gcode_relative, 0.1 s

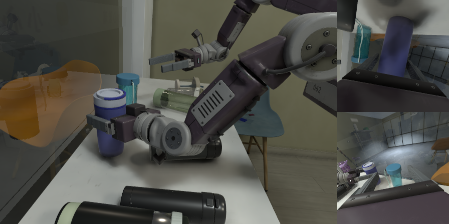R 605 -304 203, 85 49 -19, 50 -87 1, 97. L 708 -56 110, 75 -63 -17, 65 76 2, 93. Camera 538 484 371, 2 -92 -40, -100 -6 8

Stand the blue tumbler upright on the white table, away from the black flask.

T2 G91 G1 X-0.1 Y-0.3 Z0.0 A0.0 B0.0 C0.0 S108.9
